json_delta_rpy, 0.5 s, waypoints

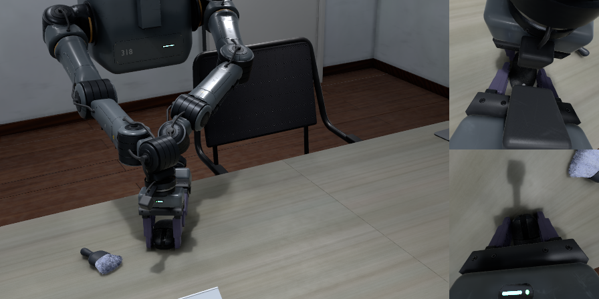R 731 -230 767, 8 -5 -100, -51 -86 0, 53. L 688 -204 791, 63 -39 -67, -52 -85 0, 59. Base. Camera 1921 -657 1557, -82 40 -41, 45 89 -2

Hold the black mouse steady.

{"right": {"position": {"x": -0.1, "y": 0.0, "z": 0.0}, "rotation": {"roll": -0.1, "pitch": 0.1, "yaw": 0.0}, "grip": 0.53}, "left": {"position": {"x": -6.8, "y": 2.0, "z": 19.1}, "rotation": {"roll": 0.1, "pitch": 0.0, "yaw": -0.1}, "grip": 0.73}, "base": {"forward": 0.0, "left": 0.2, "turn_left": 0.0}}
